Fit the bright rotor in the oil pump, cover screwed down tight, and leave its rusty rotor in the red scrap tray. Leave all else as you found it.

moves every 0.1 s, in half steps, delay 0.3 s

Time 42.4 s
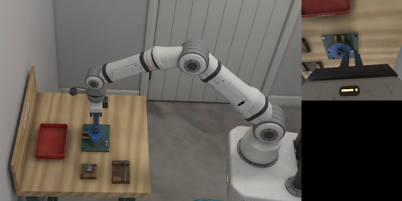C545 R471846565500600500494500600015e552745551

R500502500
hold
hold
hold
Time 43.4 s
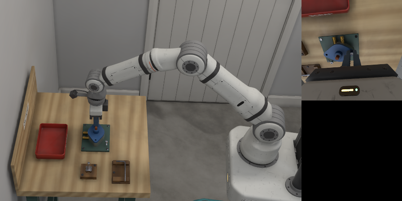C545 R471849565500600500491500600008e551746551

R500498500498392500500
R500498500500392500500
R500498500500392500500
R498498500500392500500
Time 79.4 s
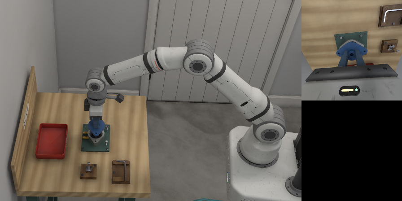C545 R473837554500600500505500400023e555740546

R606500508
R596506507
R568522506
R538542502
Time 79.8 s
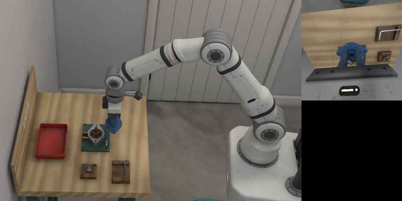C545 R491834555500600500505500400023e568728546

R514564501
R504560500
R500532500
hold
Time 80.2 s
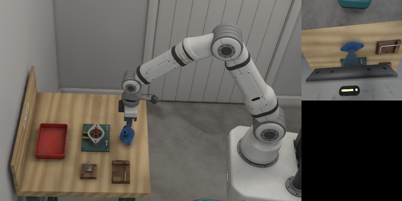C545 R504841556500600500505500400000e575722546

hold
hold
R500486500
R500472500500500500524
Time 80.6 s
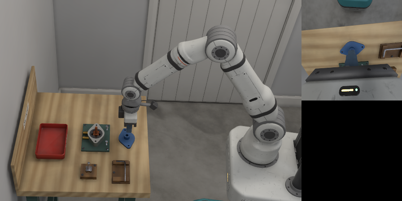C545 R504847556500600500505500400000e571725547

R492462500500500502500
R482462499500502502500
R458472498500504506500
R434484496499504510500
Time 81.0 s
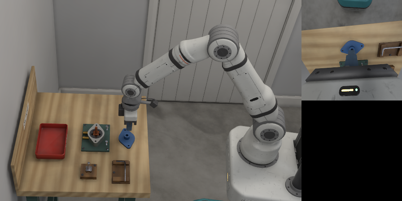C545 R504843556500600500505500400000e573724547

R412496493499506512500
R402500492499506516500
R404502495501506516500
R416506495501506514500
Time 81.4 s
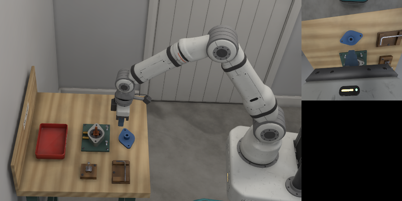C545 R493838556495600500503500400000e572725546

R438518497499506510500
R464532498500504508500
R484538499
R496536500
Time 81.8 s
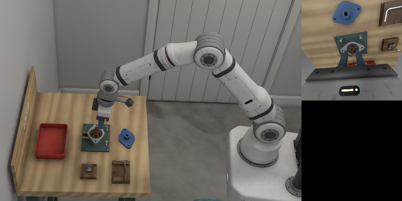C545 R474839554485599500498500400024e563732546

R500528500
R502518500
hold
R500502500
